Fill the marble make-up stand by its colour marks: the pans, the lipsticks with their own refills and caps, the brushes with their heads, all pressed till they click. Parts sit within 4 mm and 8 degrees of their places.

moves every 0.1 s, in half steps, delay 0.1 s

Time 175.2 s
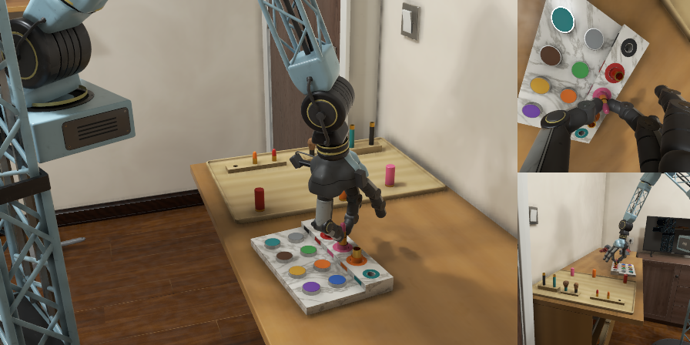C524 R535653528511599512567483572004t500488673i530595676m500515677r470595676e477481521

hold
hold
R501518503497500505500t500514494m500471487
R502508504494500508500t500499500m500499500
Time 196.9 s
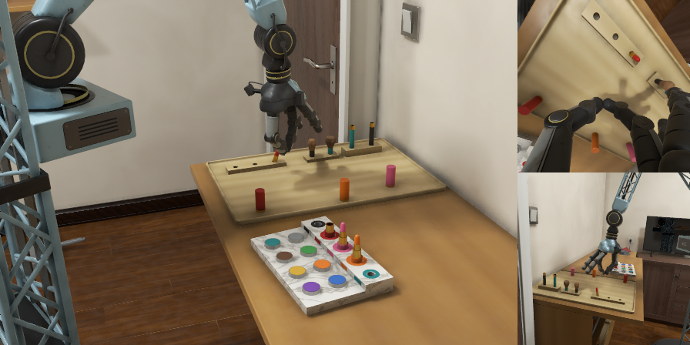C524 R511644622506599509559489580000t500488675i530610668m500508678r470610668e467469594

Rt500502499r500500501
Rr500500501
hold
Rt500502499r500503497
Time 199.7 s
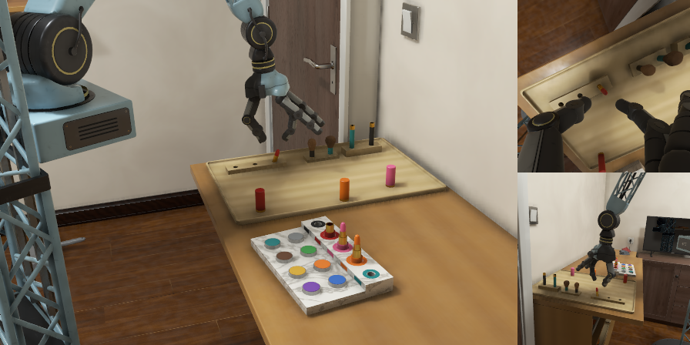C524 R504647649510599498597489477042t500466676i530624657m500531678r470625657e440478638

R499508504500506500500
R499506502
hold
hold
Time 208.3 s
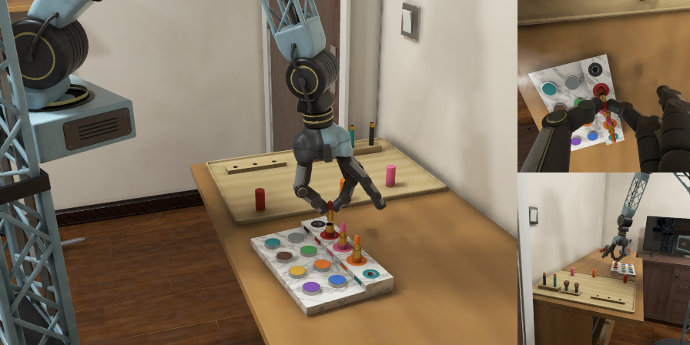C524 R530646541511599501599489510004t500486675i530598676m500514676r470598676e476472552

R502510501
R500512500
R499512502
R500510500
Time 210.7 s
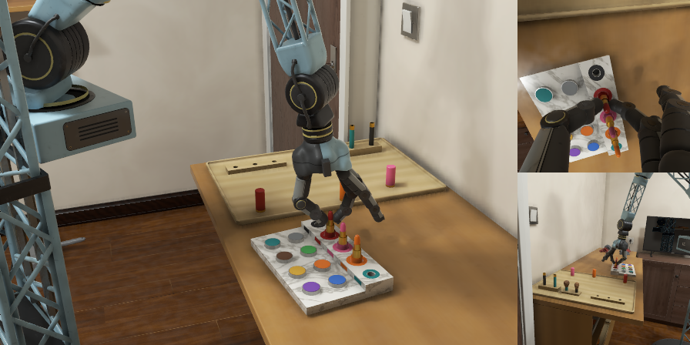C524 R529652541510599503599489510008t500487673i530598676m500518677r470598676e481476549

Rt500495500i500502499m500503499r500502499
Rt500485502i500514492m500510500r500514492
Rt500482503i500515491m500511501r500515491
Rt500488503i500513491m500507502r500513491
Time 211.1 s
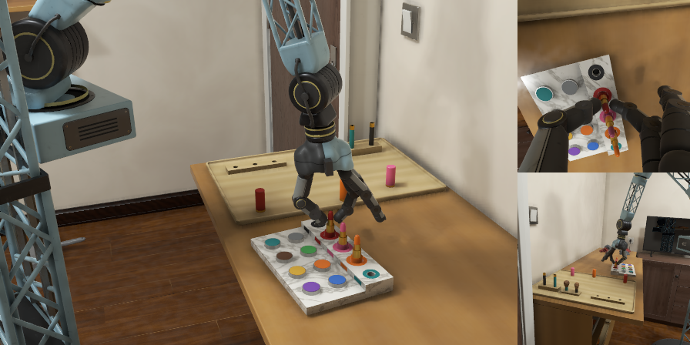C524 R530652541509600502599491510017t500482673i530602674m500522676r470602673e481476550

R500498500t500495501i500510493m500501501r500510493
R500492500i500511491r500511491
R501482506i500510492r500510492
R507478526e491488538
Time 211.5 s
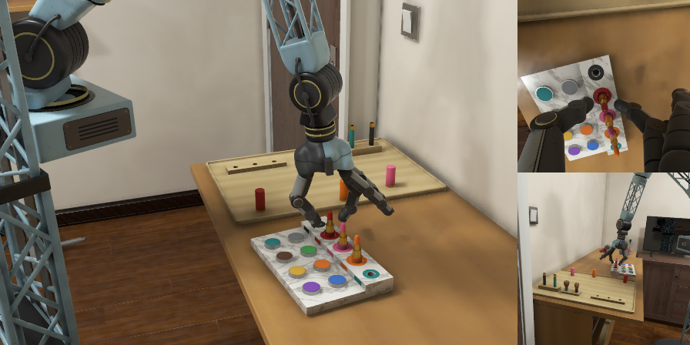C524 R530652541509600502599491510034t500471675i530618663m500528678r470618663e481476550

R514480551e495490557
R523486581499498502500e498496574
R526490597e500502582
R531492608t500502500m500496499e501506592
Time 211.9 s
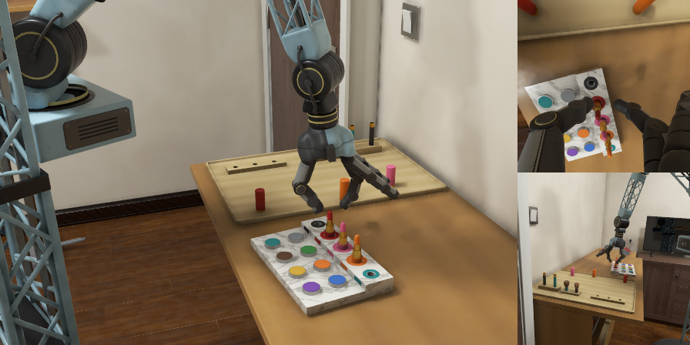C524 R532648551509600502599491510034t500471675i530625657m500528678r470625657e479474560

R534496614t500500501m500499500
R534500614t500503500i500499501m500495499r500499501
R532500611500498500500t500499501i500500499m500501501r500500499
R528502601t500499500
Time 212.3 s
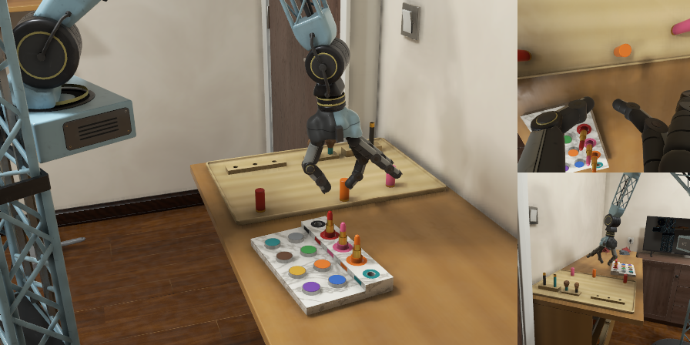C524 R539647573508600502599492511031t500472676i530624657m500525677r470624657e479476579

R524506586i500502498r500502498
R518508563i500503497r500503497
R513508542i500503497m500501500r500503497
R505506521i500505496r500505496
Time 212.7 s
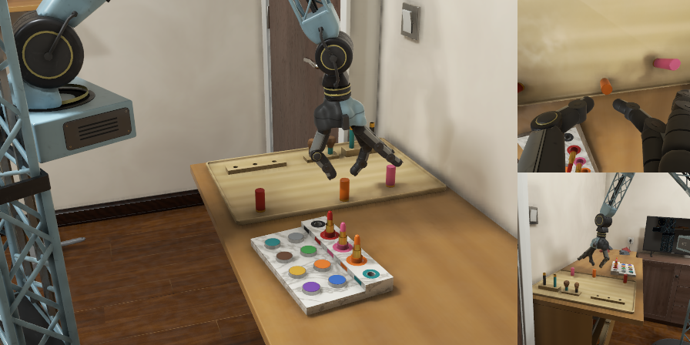C524 R544648591508600502599492511032t500471676i530621660m500526678r470621660e479480592

R502504508i500503497r500503497
Ri500504496r500504496
R500500500i500501499r500501499
Ri500501499r500501499
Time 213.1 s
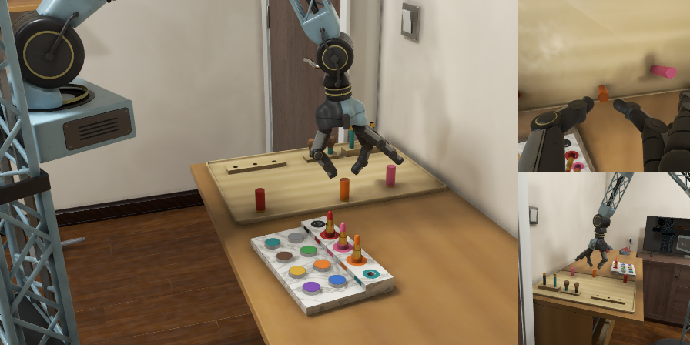C524 R544649594508600502599492512033t500471676i530624658m500527678r470624658e479481594

hold
R500500500
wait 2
R501508503498500499500
R504516505
R504530505
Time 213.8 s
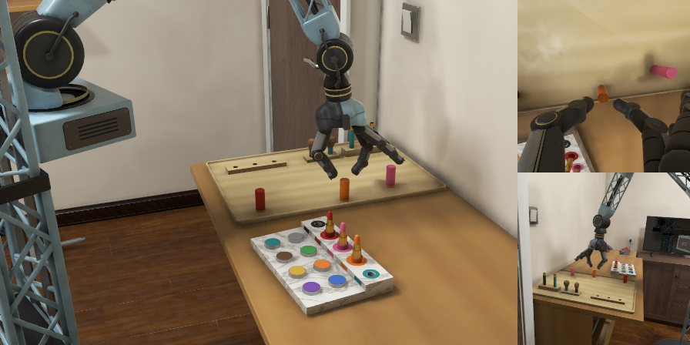C524 R544650594509600501599491512033t500471676i530625657m500527678r470625657e480481594

R502538501t500502500m500498500
R498534499t500505500m500495500
R500522500t500508500m500491500
R498510499t500510500m500495500
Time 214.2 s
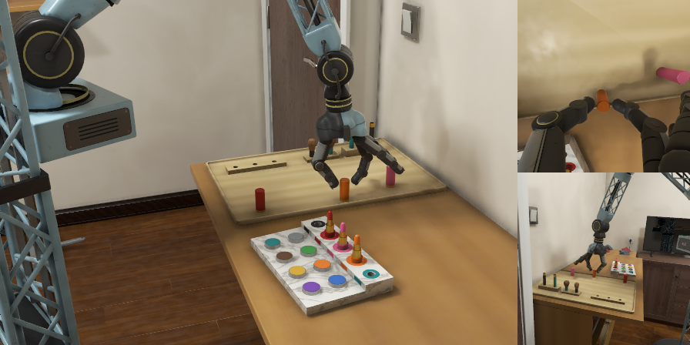C524 R545656594509600501599491512027t500473676i530625657m500524678r470625657e484486595

R498504499t500505500m500495500
Rt500505498i500499501m500491497r500499501
Rt500516493i500494505m500470487r500494505
Rt500528486i500493506m500456474r500493506
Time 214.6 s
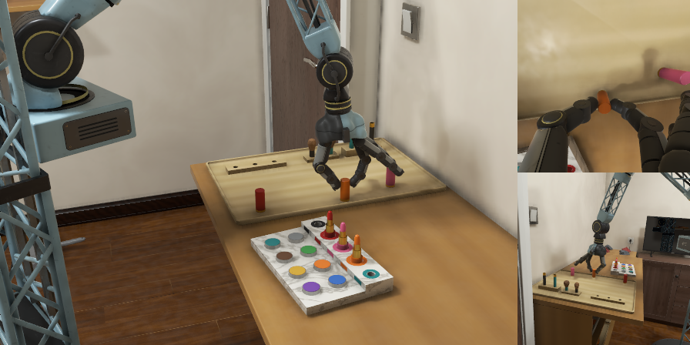C524 R545657594509600501599491512018t500478676i530624657m500520678r470624657e484486595

Rt500529485i500492506m500455473r500492506
Rt500529485i500492506m500456474r500492506
R500492500t500529486i500492506r500492506
R501482498i500492505r500492505
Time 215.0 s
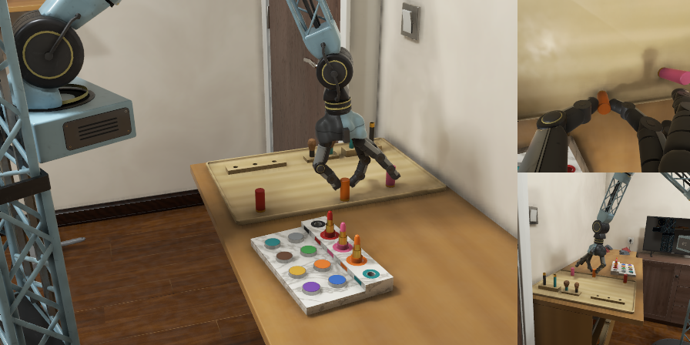C524 R545657594509600501599491512015t500480675i530614665m500518677r470614665e484486595

R500464490i500492505r500492505
R498452474i500492505r500492505
R498444450499498502500i500492505r500492505
R494446426i500492504r500492504
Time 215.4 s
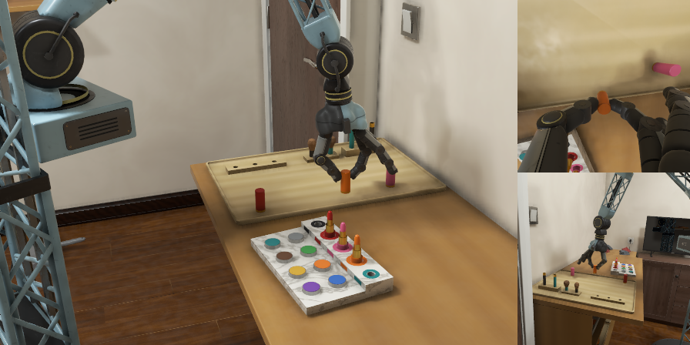C524 R545650591509600501599491512015t500480675i530605671m500518677r470605671e481482593

R495452407i500493504r500493504
R493458396500500500500i500494503r500494503
R493464392
R495470390500498500500
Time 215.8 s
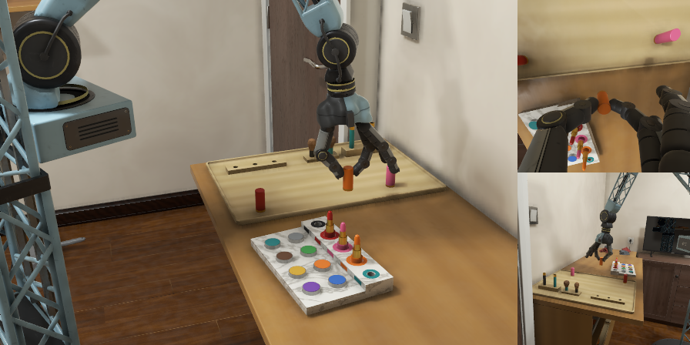C524 R544640572509600501599491513015t500480675i530596676m500518677r470596676e477474581

R495476390
R493480389
R491484388499498502500
R492484386
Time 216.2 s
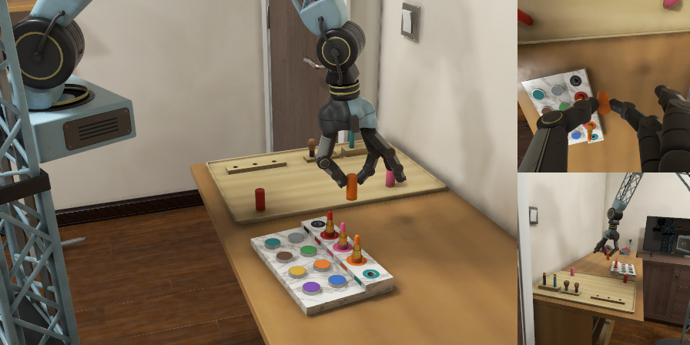C524 R542635550509600501599491514015t500480675i530595676m500518677r470595676e475470566

R494488387e496498442
R493492392e498502446
R494496405
R494500419498498499500
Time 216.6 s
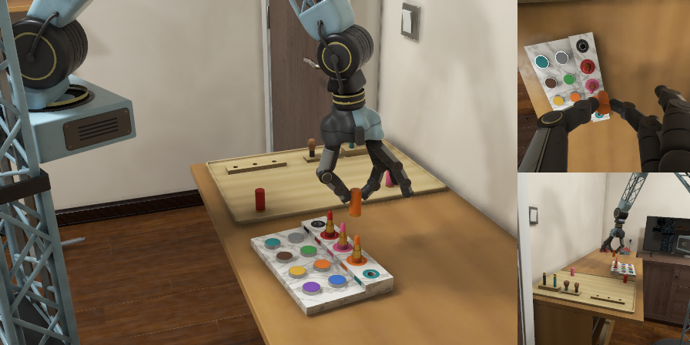C524 R541633527508600501599492515015t500480675i530595676m500518677r470595676e474470554

R496504442
R497506462
R501506481
R500504493
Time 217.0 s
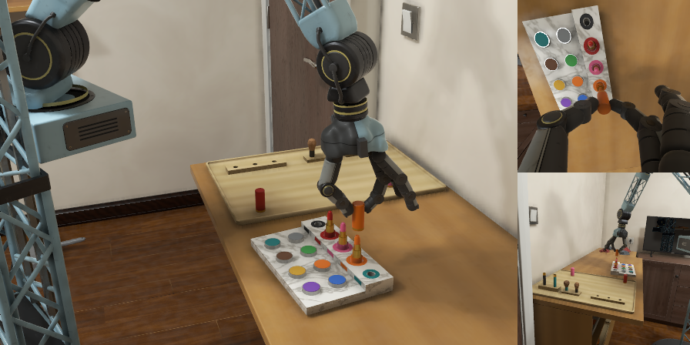C524 R540634516509600501598491516015t500480675i530595676m500518677r470595676e474471546

R498502499
hold
hold
hold
hold
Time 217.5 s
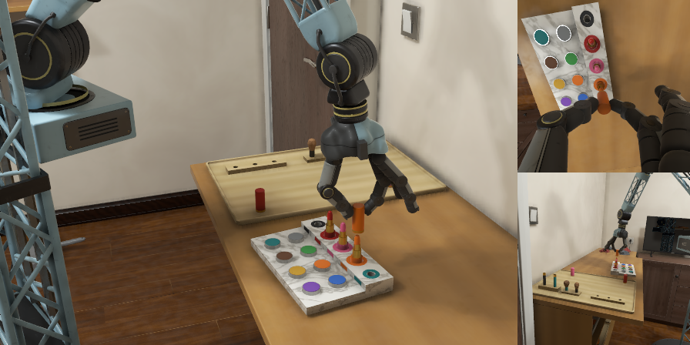C524 R540634516509600501598491516015t500480675i530595676m500518677r470595676e475471545

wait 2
R499506502502500501500
R499516502
R499526502
R500534500
R497536501501500496500
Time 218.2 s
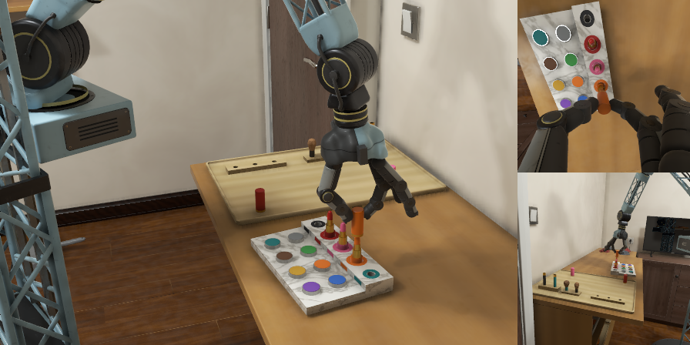C524 R540637516508600502598492516015t500480675i530595676m500518677r470595676e476473544

R493536500501500491500
R494526498501500491500
R498514499
R503506502
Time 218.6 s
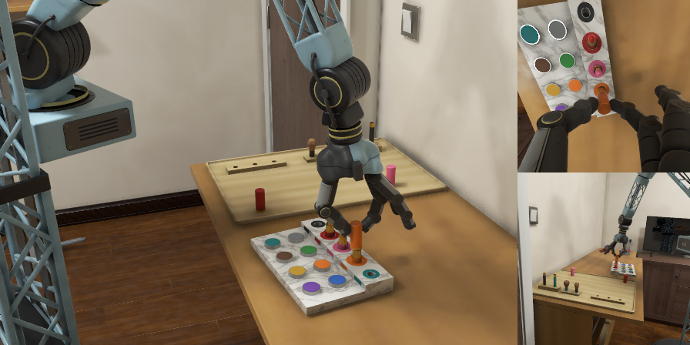C524 R539644516512599502598488516015t500480675i530595676m500518677r470595676e478476539

R506502502
R509502501
R509502501501500503500
R504502501499500504500
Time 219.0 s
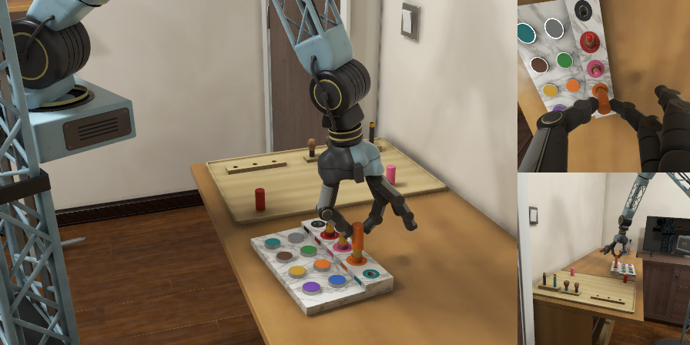C524 R541645516513599502598487516015t500480675i530595676m500518677r470595676e479476538

R499502502499500504500
R497504501499500504500
R496504499499500504500
hold
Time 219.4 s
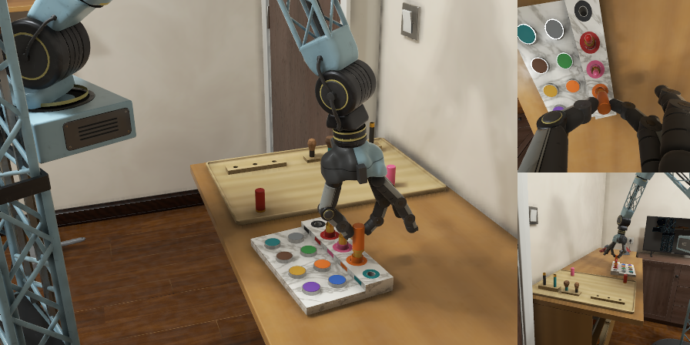C524 R541645516509600502598490516015t500480675i530595676m500518677r470595676e480478540

R497500501499500502500
hold
hold
R500508500
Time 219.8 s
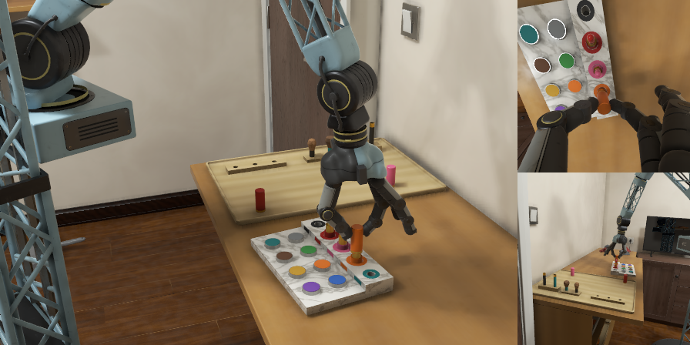C524 R540646516508600502598492516015t500480675i530595676m500518677r470595676e481478542

R500516500
R498524499501500498500
R497526498502500494500
R494526498502500494500
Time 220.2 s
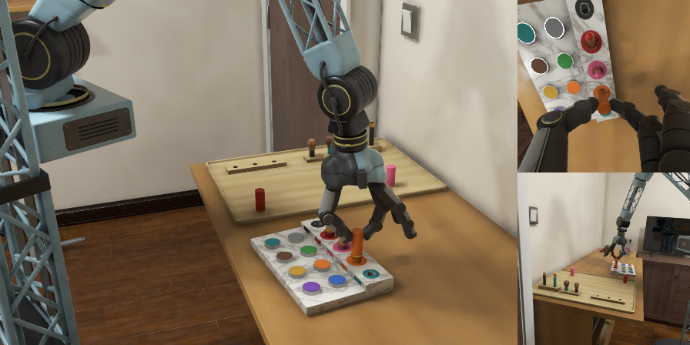C524 R540649516508600502598492516015t500480675i530595676m500518677r470595676e482480540

R494534501501500496500t500529486m500454472
R497532501499500497500
Rt500530485m500451470
Rm500449469
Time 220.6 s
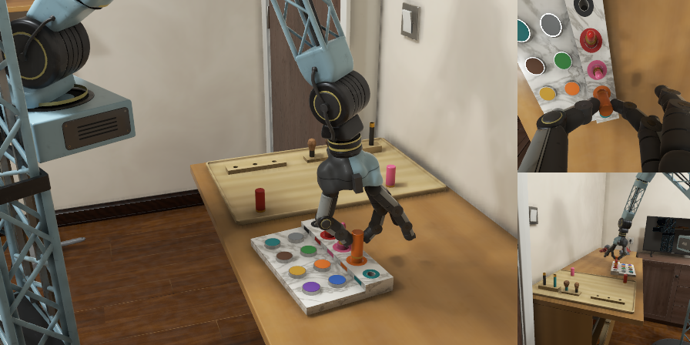C524 R540650516512599502598487516014t500483673i530595676m500520677r470595676e482480537

hold
Rt500522490m500459479
R501516503501500506500t500508497m500484495
R503508502500500507500t500499500m500499500
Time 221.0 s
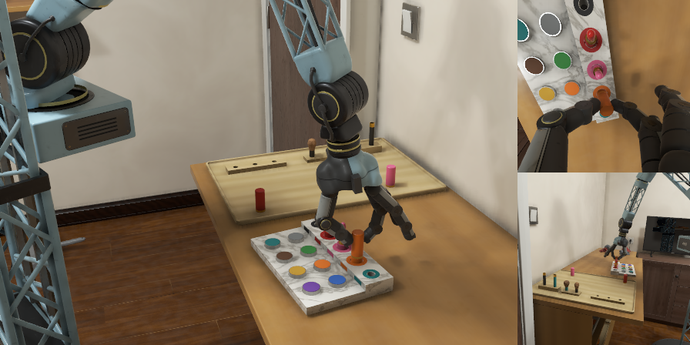C524 R540650516513599502598487516014t500483672i530595676m500521678r470595676e481480536

R505502503500500507500m500499500
R503500502500500507500t500498501m500499500
R500500500
R500500500t500497500m500501499
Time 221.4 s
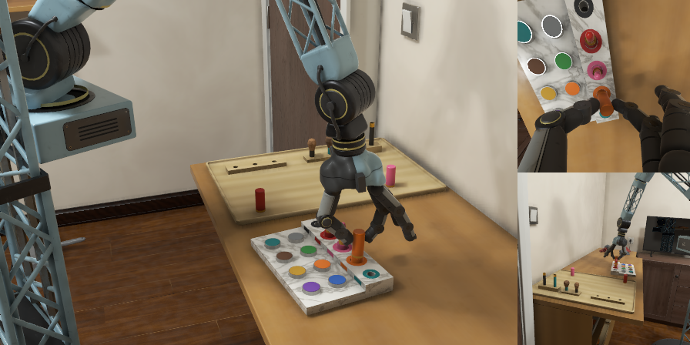C524 R540649516509600502598491516019t500481673i530595676m500523678r470595676e483480540

Rt500491501i500510495m500506499r500510495
Rt500483502i500517491m500511499r500517491
Ri500522486m500509500r500522486
Rt500492502i500518487r500518487
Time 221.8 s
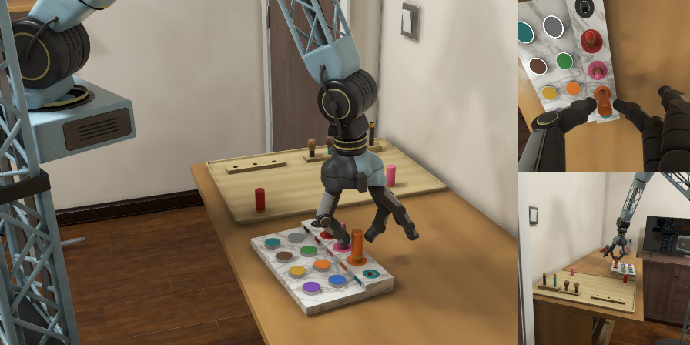C524 R540650516508600502598492516032t500473674i530604672m500528678r470604672e483480540

R500498500i500512491m500501500r500512491
R500492500i500507494r500507494
R502482501i500504497r500504497
R501464503
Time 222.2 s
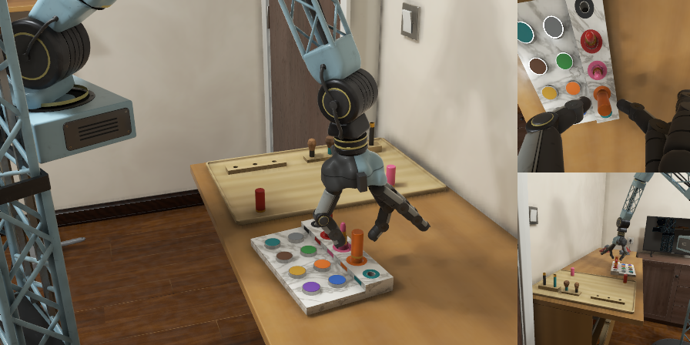C524 R540649516508600502598492516045t500465676i530622659m500533678r470622659e483480540

R502452511500498500500
R515456542500490500500
R528472577500482500500t500501500
R538486601500476500500t500505500m500496500
